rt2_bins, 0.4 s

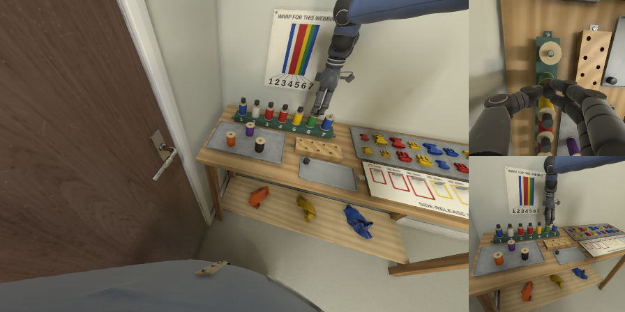R 845 -160 125, -6 -2 -100, -100 3 6, 10, tips 0 -17 175, 15 15 177, -15 16 176. Base. Camera 128 18 542, 63 19 -76, 28 -96 0

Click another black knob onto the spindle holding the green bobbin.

0 129 128 146 128 128 128 255 128 128 128 128 128 128 128 128 128 128 128 128
